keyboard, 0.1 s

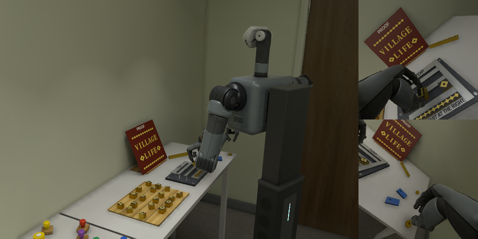R 357 687 2014, -1 100 2, -90 -2 44, 16, tips 17 31 124, 25 63 125, 6 63 125, -13 41 67. L 107 730 1739, 7 100 -3, 91 -7 -40, 9, tips 17 -29 124, 25 -65 124, 6 -44 64, -13 -42 57. Base. Camera 1613, 1 27 96, 100 -2 0

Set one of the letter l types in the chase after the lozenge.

L> d3 f5 w7 q3 x9
